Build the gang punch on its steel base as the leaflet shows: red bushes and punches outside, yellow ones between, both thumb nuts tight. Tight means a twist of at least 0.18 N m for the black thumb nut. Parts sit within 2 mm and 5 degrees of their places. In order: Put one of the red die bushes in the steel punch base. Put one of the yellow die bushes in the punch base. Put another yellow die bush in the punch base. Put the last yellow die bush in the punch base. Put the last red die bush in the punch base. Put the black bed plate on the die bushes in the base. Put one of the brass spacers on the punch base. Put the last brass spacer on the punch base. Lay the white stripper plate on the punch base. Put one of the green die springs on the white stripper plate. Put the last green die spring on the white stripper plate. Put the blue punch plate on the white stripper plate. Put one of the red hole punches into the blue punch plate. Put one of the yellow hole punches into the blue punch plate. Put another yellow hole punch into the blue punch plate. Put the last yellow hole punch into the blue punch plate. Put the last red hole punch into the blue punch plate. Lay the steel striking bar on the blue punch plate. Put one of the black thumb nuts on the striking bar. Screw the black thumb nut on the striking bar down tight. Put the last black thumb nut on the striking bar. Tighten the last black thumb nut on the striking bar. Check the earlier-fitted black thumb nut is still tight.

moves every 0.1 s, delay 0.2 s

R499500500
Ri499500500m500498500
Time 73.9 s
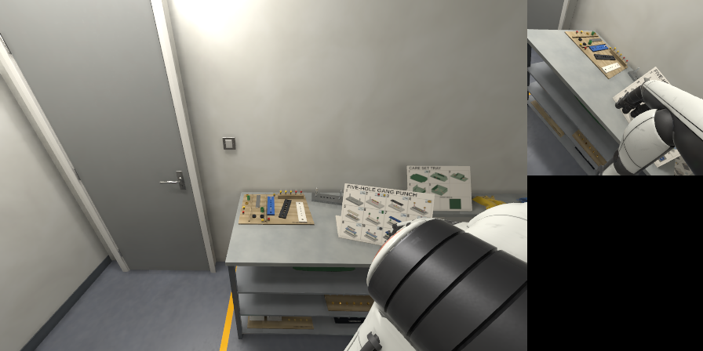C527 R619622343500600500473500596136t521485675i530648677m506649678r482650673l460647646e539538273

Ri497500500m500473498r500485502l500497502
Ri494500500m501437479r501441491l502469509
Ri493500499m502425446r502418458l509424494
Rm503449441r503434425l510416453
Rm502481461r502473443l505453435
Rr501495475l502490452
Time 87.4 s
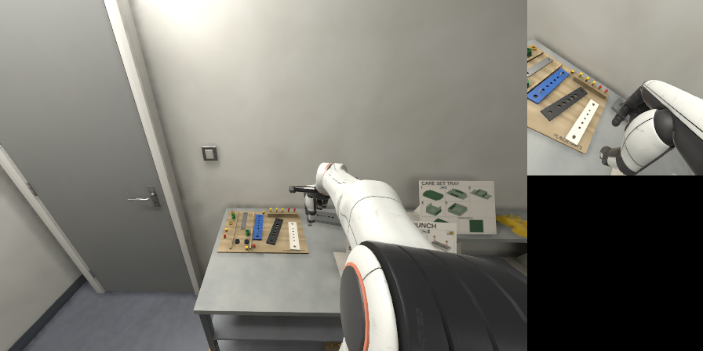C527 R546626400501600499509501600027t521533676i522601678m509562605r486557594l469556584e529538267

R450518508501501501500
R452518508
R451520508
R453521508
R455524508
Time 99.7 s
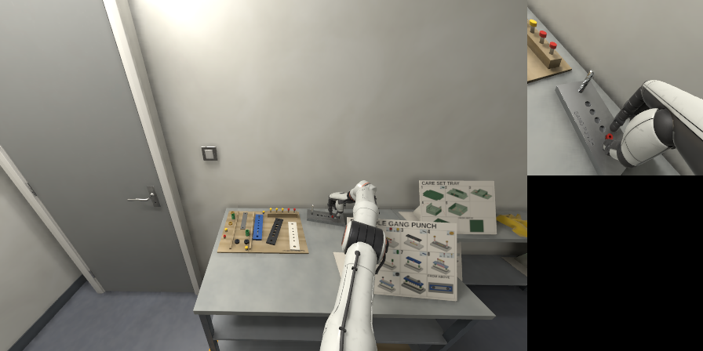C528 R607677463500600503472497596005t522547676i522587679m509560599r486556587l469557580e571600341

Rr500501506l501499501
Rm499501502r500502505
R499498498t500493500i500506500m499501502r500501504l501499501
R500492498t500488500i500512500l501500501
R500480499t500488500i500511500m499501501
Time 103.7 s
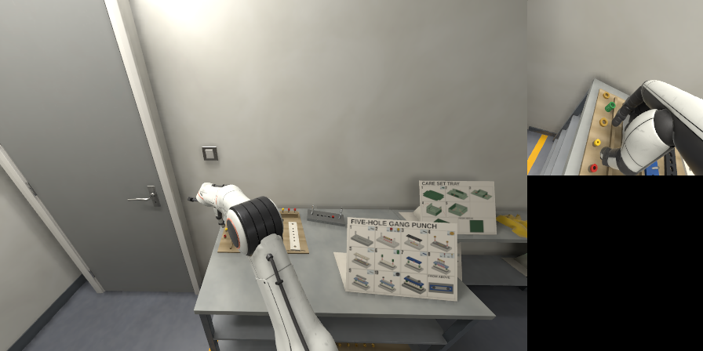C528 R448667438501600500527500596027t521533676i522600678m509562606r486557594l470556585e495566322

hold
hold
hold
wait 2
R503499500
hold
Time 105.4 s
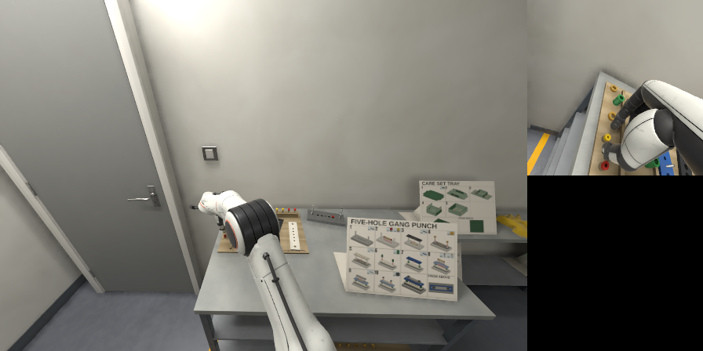C528 R448677438500600500527500596011t522543676i522589678m509562603r486557592l470556582e494569325

R501503499t500504499i500495499m500500498r500501498l500500499
R501503499t500499500i500499500m499500500r500501500l500500501
R501502499t500503500i500497499m500500499r500500499l500501499
Rt500504500i500496499m500500496r500500496l501501496
Rt500499500i500501500m500500501r500500501l501500501
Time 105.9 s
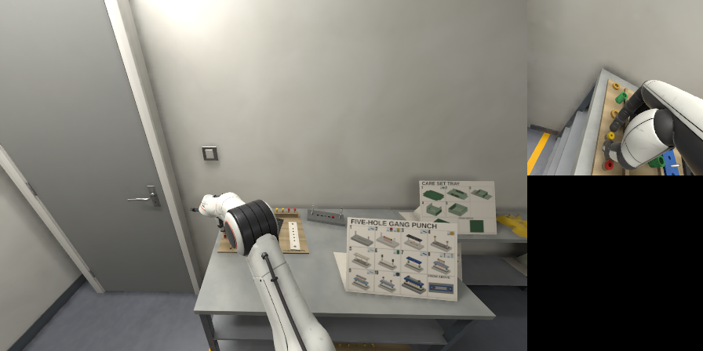C528 R448680438500600500527500596008t522545676i522586678m509561604r486557593l470555584e493570326

Rt499498501i499504501l500500502
hold
Rl500500501
Rt500503500i501498500
Rt500506500i501495500
Rt500506500m499500500
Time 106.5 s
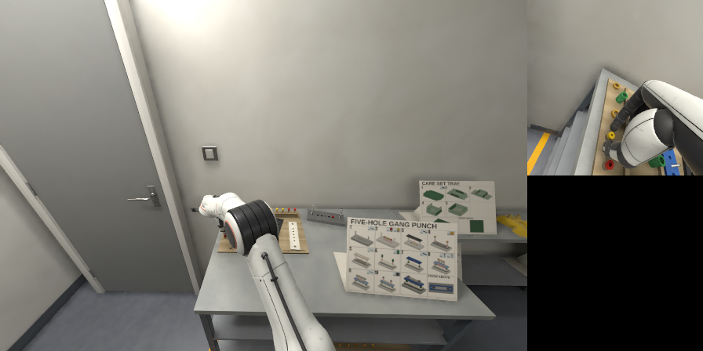C528 R448680438500600500527500596009t521545677i522588678m509561605r486557594l470556584e493570326

Rt500505500i500495500
Rt500505500i500495500m500501500
Rt501503499i500498499
Rt501506498i501495498m501500497r500500497l501500497
Rm500500495r500500496
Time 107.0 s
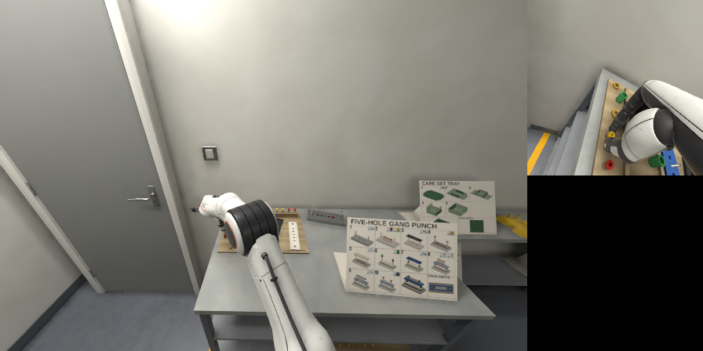C528 R448680438500600500527500596000t521551677i523583679m508562605r486557594l470556585e493570326

Rt501507498i501493498r500500496l501501496
Rt500507498m500500495r500500496l501501496
Rm500500496r500500496
Rm500500496r499500496l500501497
Rm500500496r499501496l500501497
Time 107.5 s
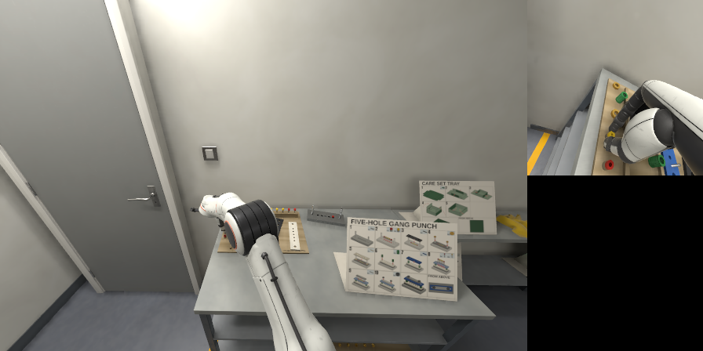C528 R448680438500600500527500596000t521552677i523582678m509562600r486557589l470557580e493570326

hold
R501496500m500500496r500501497l500501497
R501492500
R501485499r500502498
R502478499
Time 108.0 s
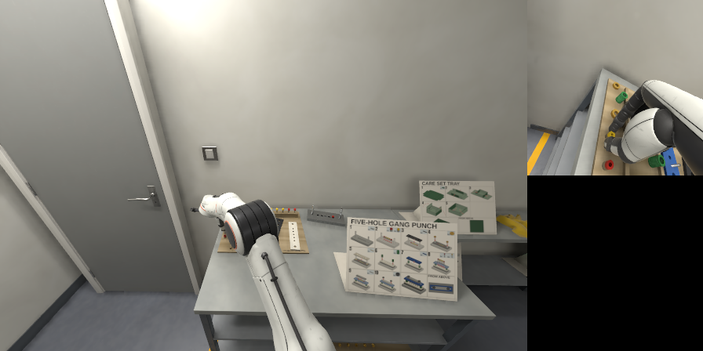C528 R448680438500600500527500596000t521552677i523582678m509563594r486558583l469558575e493570325

R504466500
R510458501
R527466504
R544481507
R554492509500500500500
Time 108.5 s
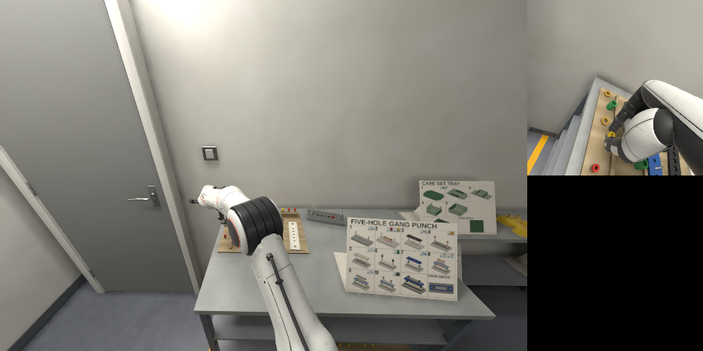C528 R450666438500600501527499596000t521552677i523582678m509563592r486560581l469559574e496564322

R554494508
R553496507
R554496508
R554497508500500499500
R552497508501499499500
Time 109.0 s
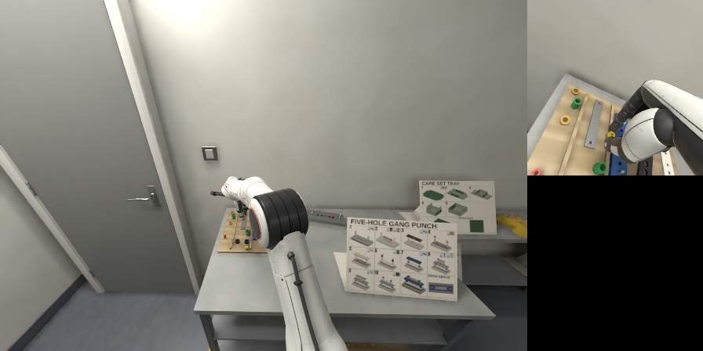C528 R476660443500600501527499596000t521552677i523582678m509563592r486560581l469559574e508558320

R553498508
R553499508
R553498508
R553498508
R553498508
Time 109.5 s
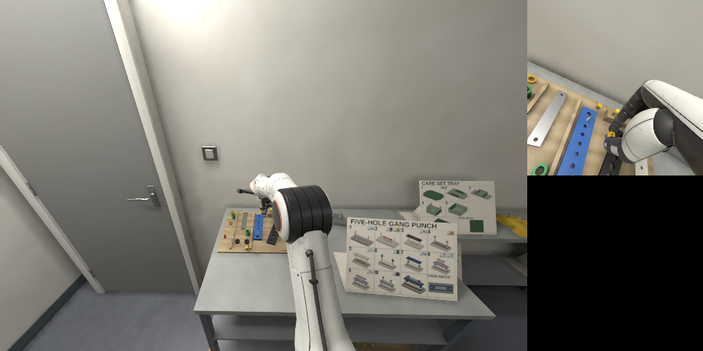C528 R505659448501600501526499597000t521552677i523582678m509563592r486560581l469559574e519555320

R553499508
R552499508501500500500
R553499507
R552499507
R553499508501499499500
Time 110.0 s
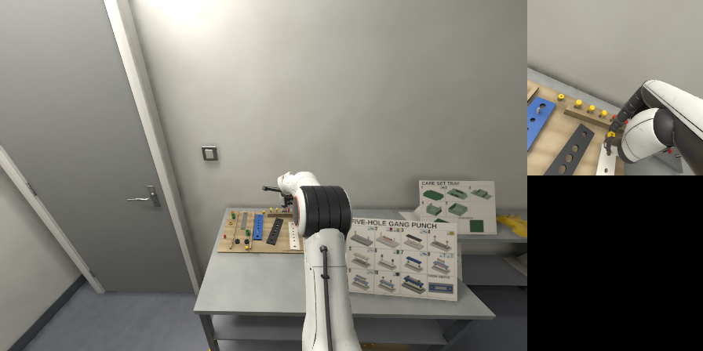C528 R535659453501600501525499597000t521552677i523582678m509563592r486560581l469559574e530557322

R551500508
R552500508
R552500508
R553500507
R552501507
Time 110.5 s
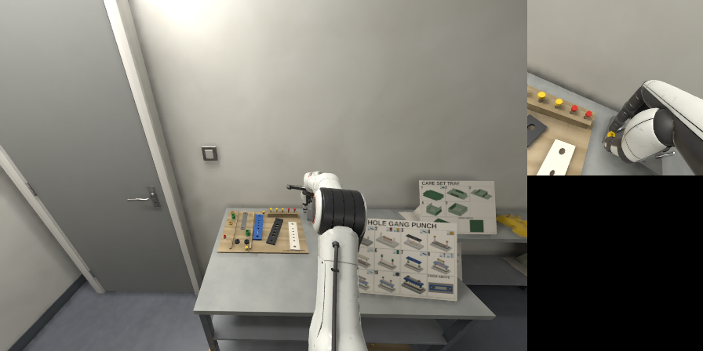C528 R563660457501600501524499597000t521552677i523582678m509563592r486560581l469559574e541562327

R552502508
R551505508
R548509507502500499500
R534520505
R519530502
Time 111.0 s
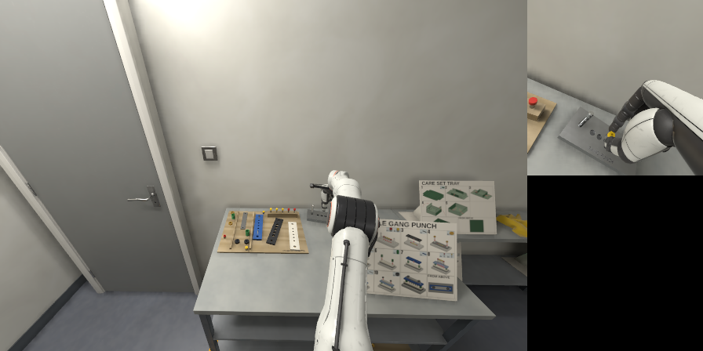C528 R593662462501600501524499597000t521552677i523582678m509563592r486560581l469559574e554573334

R506530501
R501521499
R498509499
hold
hold
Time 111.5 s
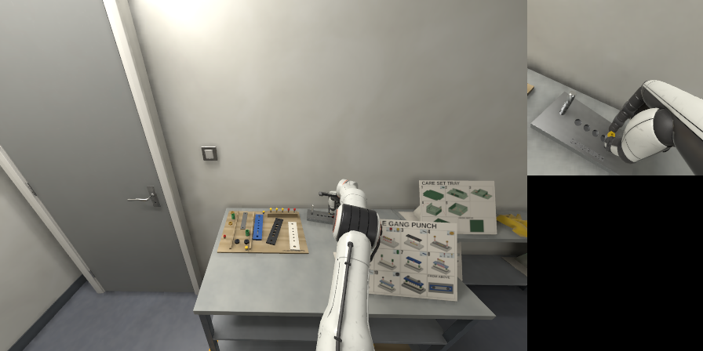C528 R603675464501600502524498597000t521552677i523582678m509563592r486560581l469559574e559582338

Rt502507498
hold
hold
R498499498
R497498498
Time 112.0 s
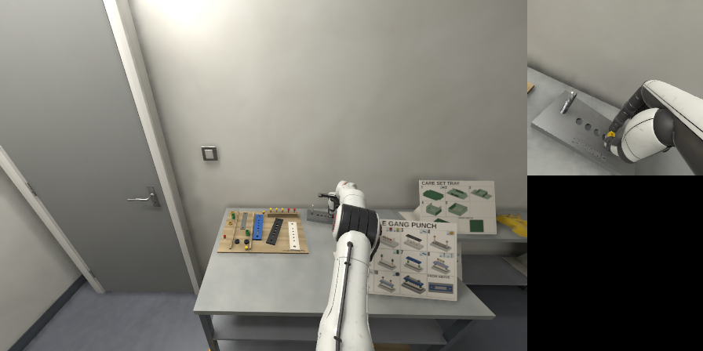C528 R603676464502600503524497597000t522552677i523582678m509563592r486560581l469559574e559582338

hold
hold
hold
R500501498500499501500
R500502498
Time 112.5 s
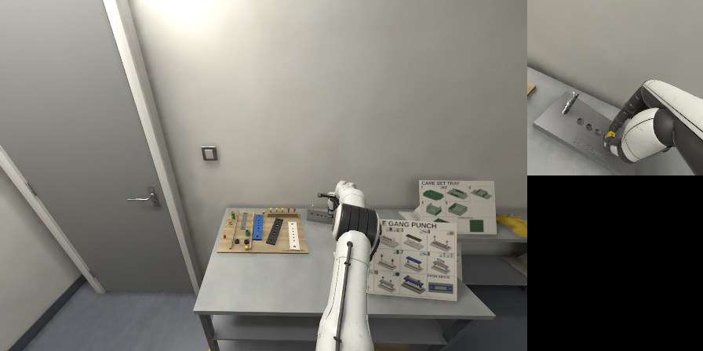C528 R602676464502600503524497597000t522552677i523582678m509563592r486560581l469559574e559581338

R500502499
R499501499
R499501499
R499501499
hold
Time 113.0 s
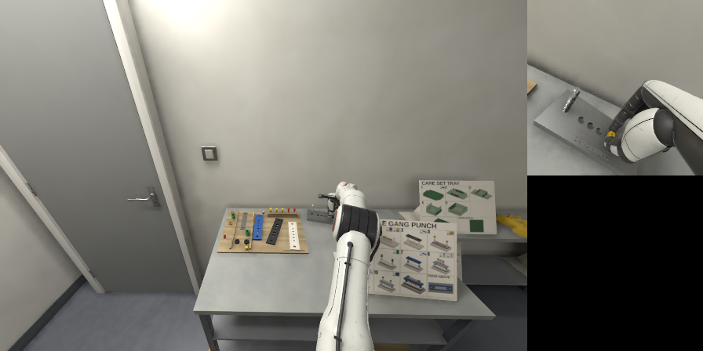C528 R602677464501600502523497597000t522552677i523582678m509563592r486560581l469559574e559582338

hold
Rt500505499i500495499
Rt500502500i500498500
Rt500499500i500501500
Rt500498500
Rt500498499i500501499
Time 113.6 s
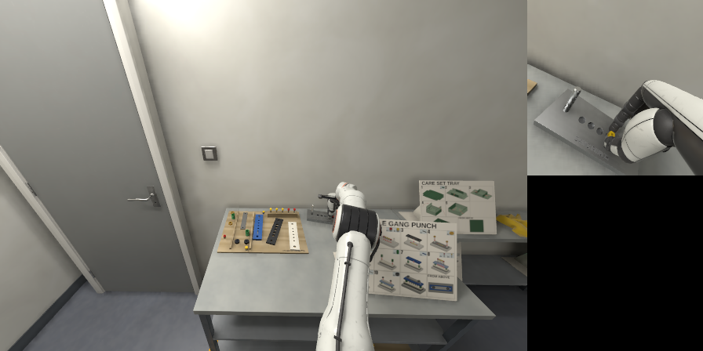C528 R602678464501600503523497597000t521552677i522583679m509563592r486560581l469559574e559582338

Rt500497500i500502500
Rt500496500i499504500
Ri499503500
Rt501497500i500501500
hold
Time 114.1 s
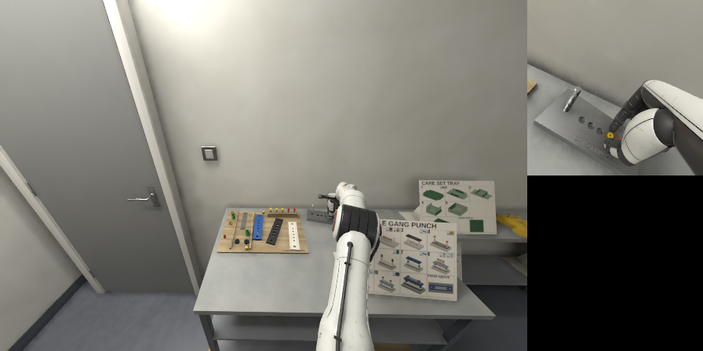C528 R602678464501600503523497597004t521549676i523586678m509563592r486560581l469559574e559582338

hold
hold
R500493499t500492501i499505500m500500503r500499503l501498503
R499486498t500485500i499511500l501496504
R498475498i499512500m500499509r500498508l500498507
R494468496500499500500t499494500l500499506
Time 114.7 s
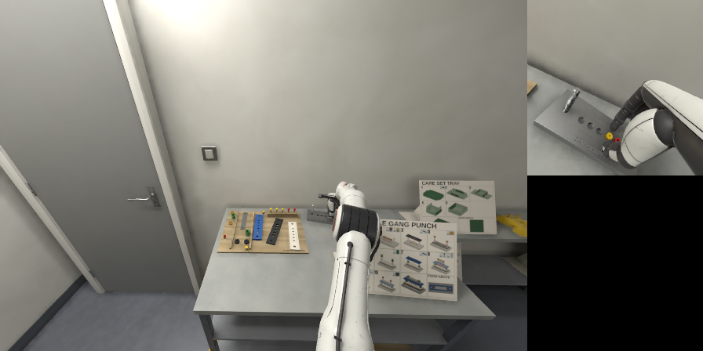C528 R602676464501600503523497597013t522541677i522590678m509563594r486559583l470557576e559582338

R479472489500496500500m500501505r500499506l500501504
R463481482499493500500t500501500m500500503l501500503
R454489478499491500500m500500503r500500503
R452493477499490500500m500500503
R452496476499490500500m500500502l500500501
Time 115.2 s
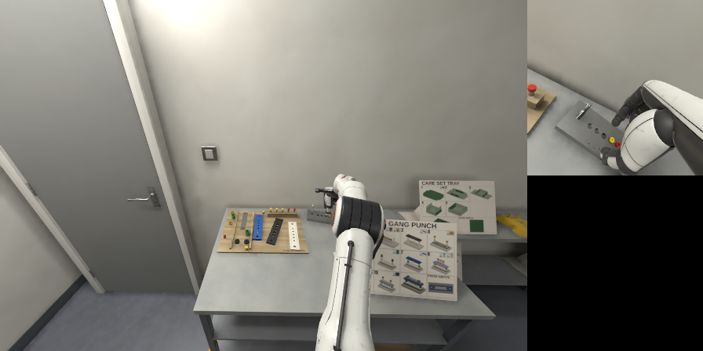C528 R591664459501600503516497599027t521533677i522600678m509562603r486557592l470555583e555571332

R452497477499491501500
R452498477499491501500
R452498477499491501500
R453498478499490501500
R453499478498490501500
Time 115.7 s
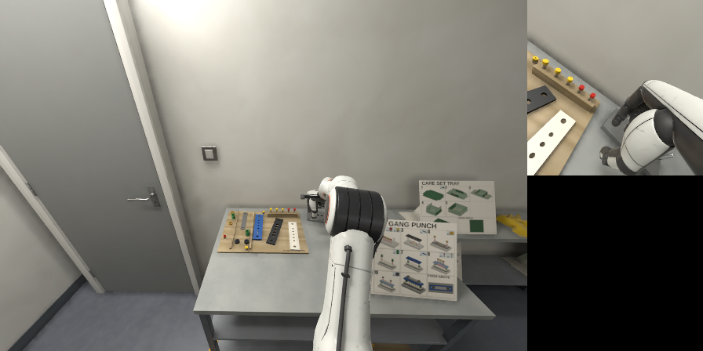C528 R565662446501600503499497600027t521533677i522600678m509561605r486557594l470555585e545557321

R452499477498491501500
R452499477499491501500
R453499477499490501500
R454500478499490501500
R453500478499491501500
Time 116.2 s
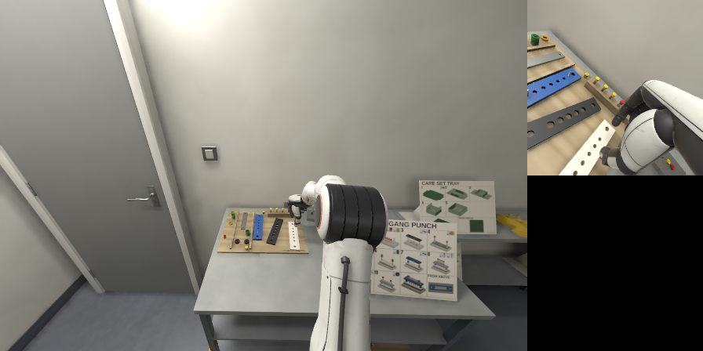C528 R539662435501600502482498598027t521533677i522600678m509561605r486557594l470555585e537550312

R453500477499491501500
R453500477499491501500
R453501477499490501500
R453501478499490501500
R452501478499491501500
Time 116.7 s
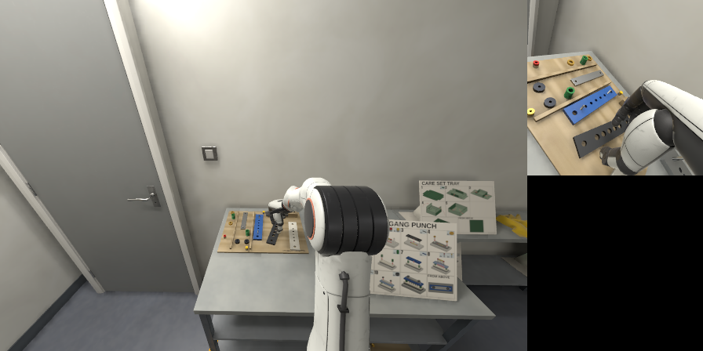C528 R514662422501600502465499594027t522533677i522600678m509561605r486557594l470555585e530545304

R452502477499491501500
R453504477499491501500
R456508479499491501500
R460513481499492501500
R475519488499495501500
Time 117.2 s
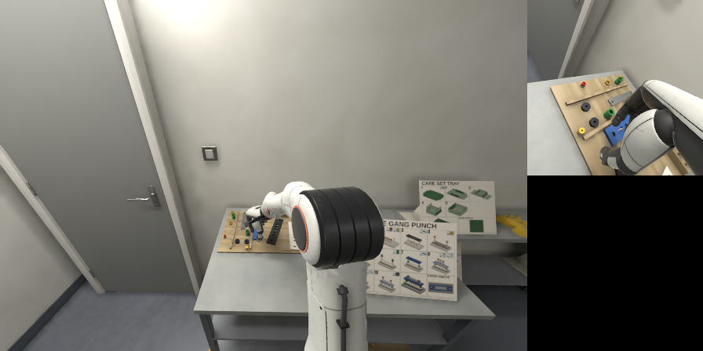C527 R488664411501600501449500586027t522533677i522600678m509561605r486557594l470555585e524543299

R491521495
R500514499
hold
hold
hold
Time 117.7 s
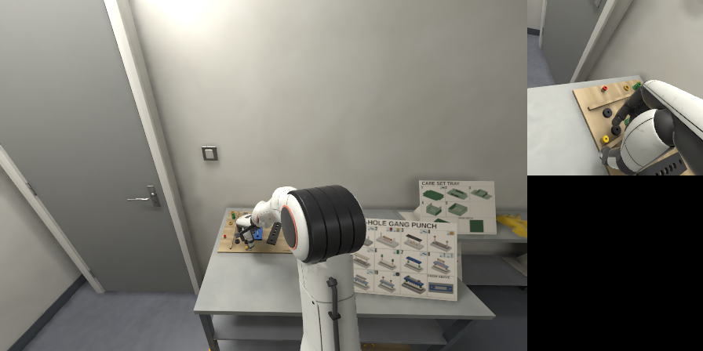C528 R479673406501600500444501583027t522533677i522600678m509561605r486557594l470555585e521545302

hold
hold
hold
R502499500
hold
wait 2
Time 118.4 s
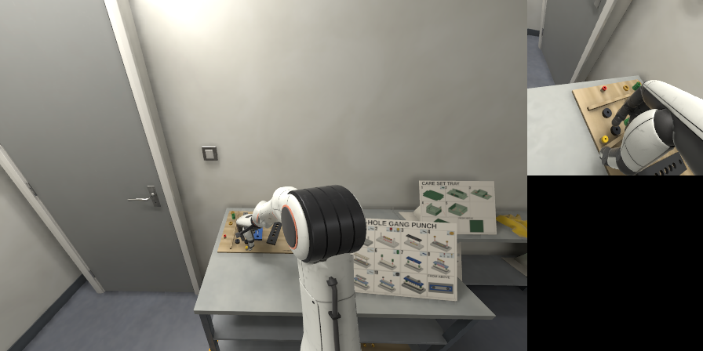C528 R479673407500600500444500583027t522533677i522600678m509561605r486557594l470555585e521545302

R500503499t500505500i500494500
R500505499t500511500i500488500
R501506499t500503499i500497499
R501505500501500500500t500507499i500493498m500500497r500501497l501501497
R501507500t500503500i500496500m500500501r499500500l501500500
R500508499t500501501i500498501r500500501l500500501
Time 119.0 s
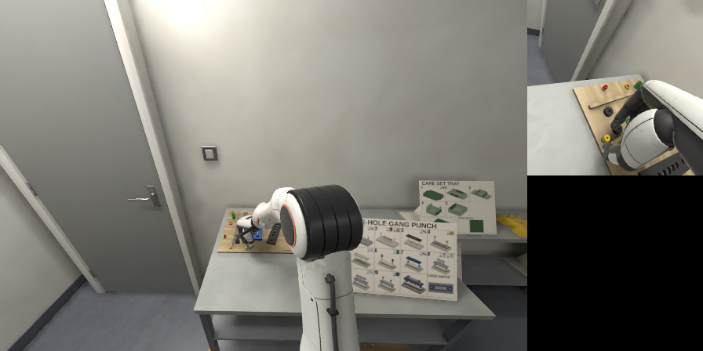C528 R479675407500600500444500583016t522540676i522592678m509562605r486557593l470555585e521546304

R500508499t500502501i500499501
R501506499t500503499i500497499m500501499r500500499l500500499
R501504500t500502500i500499500m499501500r499500500l501500500
R501502500r500500501
R500501499m500500501r500500501l500500501
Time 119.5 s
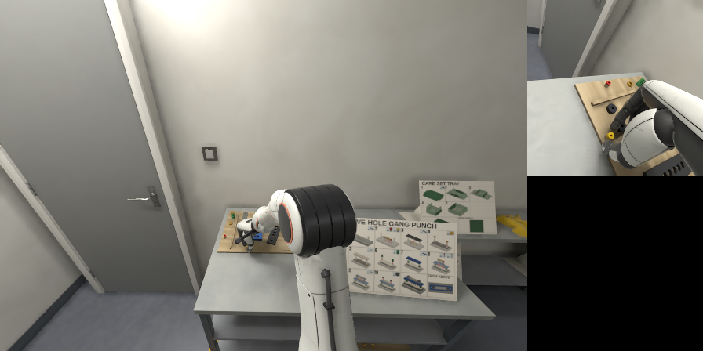C528 R479679407500600500444500583008t522545676i522587678m509562605r486557593l470555584e520547306

hold
R501500499
hold
hold
hold
